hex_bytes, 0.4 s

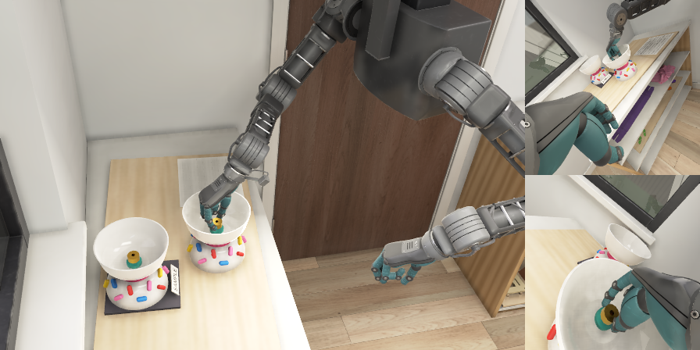R -77 1054 1094, 0 100 0, -89 0 -45, 3, tips -1 33 125, 30 58 125, 7 44 71, -10 41 62. L 340 971 846, 0 100 0, 97 0 -23, 30, tips 15 -25 124, 23 -69 126, 6 -69 125, -10 -40 66. Base. Camera 1183, 3 63 78, 100 -4 0

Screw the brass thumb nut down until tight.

800800800800800800FFF8507E87F87EC8147FC800800800800800800800800800800800800B03800800800800800800800800800800800800800800800
